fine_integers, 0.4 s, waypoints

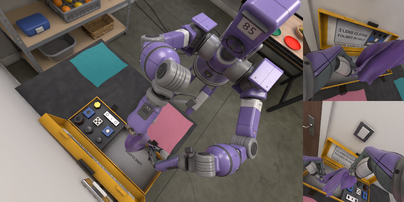R 655 -53 1148, 0 4 -100, 100 1 0, 0, tips 15 39 125, 22 50 126, 5 48 125, -13 47 121. L 636 24 989, -24 -78 -58, -93 2 36, 0, tips 14 -42 124, 22 -49 125, 5 -50 125, -13 -47 122. Base. Camera 801 -24 1663, -44 -13 -89, -64 74 21
65461,-5336,114832,-21886,-22126,-369,0,1516,3893,12468,2160,4996,12556,480,4782,12505,-1276,4715,12120,63590,2367,98930,16892,-14427,4514,0,1367,-4242,12449,2184,-4895,12524,483,-4985,12485,-1287,-4713,12159,0,0,0

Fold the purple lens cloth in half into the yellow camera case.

65395,-7704,113132,-20942,-21268,-2132,0,1891,7302,10738,1864,2980,11594,488,3830,11955,-1273,4697,12111,63894,4580,101778,17733,-15904,4931,0,1881,-7524,10754,1832,-2874,11578,488,-4141,12053,-1286,-4782,12157,-11,-22,-1
